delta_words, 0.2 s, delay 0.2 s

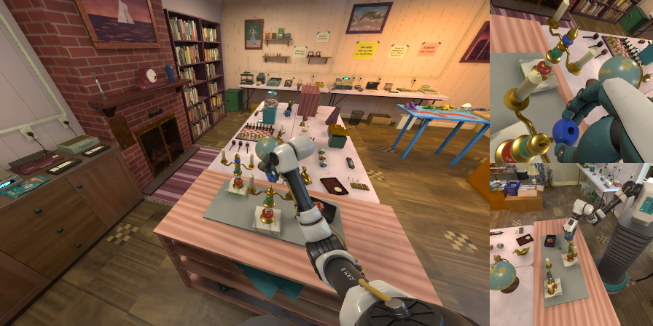R 115 452 532, 0 100 1, -38 -1 93, 29, tips 15 24 124, 24 68 125, 7 69 125, -10 42 56, -22 42 51. Base. Camera 1556, 0 58 81, 100 0 0

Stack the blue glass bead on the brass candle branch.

R right 2 down 12 near 4 tipnear 1 close 15t502515496i499491498m500492498r500500500l501500500 B500500500
